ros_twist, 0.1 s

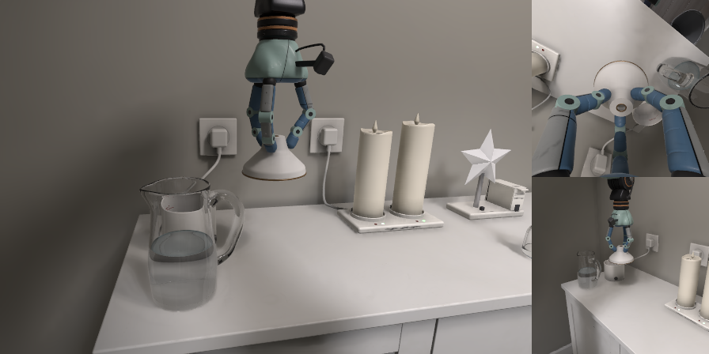R 493 100 203, -1 -1 -100, -1 100 -1, 34, tips 0 -24 146, 23 12 146, -22 12 147. Camera -41 237 294, 94 -21 -27, -22 -98 2

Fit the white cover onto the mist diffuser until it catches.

twist: {linear: {x: 0.099, y: 0.197, z: -0.002}, angular: {x: 0.00, y: 0.00, z: 0.00}}
gripper: {position: 0.019}
thumb: {thumb_x: 0.000, thumb_y: 0.000, thumb_z: 0.000}
index: {index_x: 0.000, index_y: 0.000, index_z: 0.000}
middle: {middle_x: 0.000, middle_y: 0.000, middle_z: 0.000}
